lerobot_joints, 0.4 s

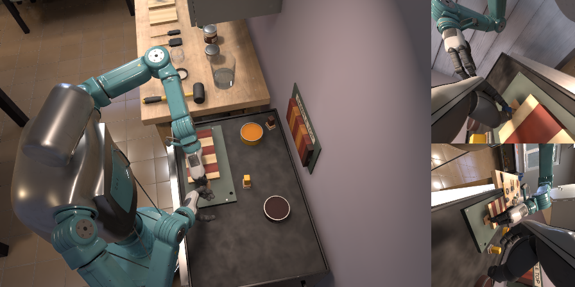R joints 41 49 -18 135 72 -77 -45, 438 -179 1097, 64 1 -77, 0 100 0, 52, tips 15 13 124, 21 80 125, 4 81 125. L joints 102 26 -103 111 78 -37 -2, 429 -37 1015, 25 -6 -97, -1 100 -6, 0, tips 14 -37 124, 16 -59 125, 6 -45 63. Torso joints 335. Base. Camera 465 -576 2126, 2 52 -85, 98 -16 -7
{"right_j1.pos": 41.3, "right_j2.pos": 49.5, "right_j3.pos": -18.1, "right_j4.pos": 135.5, "right_j5.pos": 72.1, "right_j6.pos": -77.4, "right_j7.pos": -44.7, "right_grip.pos": 54, "right_thumb_x.pos": 15.1, "right_thumb_y.pos": 13.0, "right_thumb_z.pos": 124.1, "right_index_x.pos": 20.7, "right_index_y.pos": 79.8, "right_index_z.pos": 124.7, "right_middle_x.pos": 3.7, "right_middle_y.pos": 80.7, "right_middle_z.pos": 125.1, "left_j1.pos": 101.6, "left_j2.pos": 26.0, "left_j3.pos": -102.9, "left_j4.pos": 110.9, "left_j5.pos": 78.0, "left_j6.pos": -37.1, "left_j7.pos": -2.2, "left_grip.pos": 0, "left_thumb_x.pos": 13.8, "left_thumb_y.pos": -36.8, "left_thumb_z.pos": 123.8, "left_index_x.pos": 15.6, "left_index_y.pos": -59.3, "left_index_z.pos": 125.1, "left_middle_x.pos": 6.5, "left_middle_y.pos": -45.1, "left_middle_z.pos": 62.6, "t1.pos": 335.0, "forward.pos": 0.0, "left.pos": 0.0, "turn_left.pos": 0.0}

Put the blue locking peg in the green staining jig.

{"right_j1.pos": 41.4, "right_j2.pos": 49.4, "right_j3.pos": -18.1, "right_j4.pos": 135.5, "right_j5.pos": 72.2, "right_j6.pos": -77.5, "right_j7.pos": -44.6, "right_grip.pos": 55, "right_thumb_x.pos": 15.2, "right_thumb_y.pos": 12.4, "right_thumb_z.pos": 124.1, "right_index_x.pos": 20.7, "right_index_y.pos": 80.0, "right_index_z.pos": 124.7, "right_middle_x.pos": 3.7, "right_middle_y.pos": 80.8, "right_middle_z.pos": 125.0, "left_j1.pos": 101.6, "left_j2.pos": 26.0, "left_j3.pos": -102.7, "left_j4.pos": 111.0, "left_j5.pos": 78.0, "left_j6.pos": -37.2, "left_j7.pos": -2.3, "left_grip.pos": 2, "left_thumb_x.pos": 13.7, "left_thumb_y.pos": -35.4, "left_thumb_z.pos": 123.9, "left_index_x.pos": 15.5, "left_index_y.pos": -60.5, "left_index_z.pos": 125.2, "left_middle_x.pos": 6.4, "left_middle_y.pos": -45.0, "left_middle_z.pos": 63.4, "t1.pos": 334.9, "forward.pos": 0.0, "left.pos": 0.0, "turn_left.pos": 0.0}
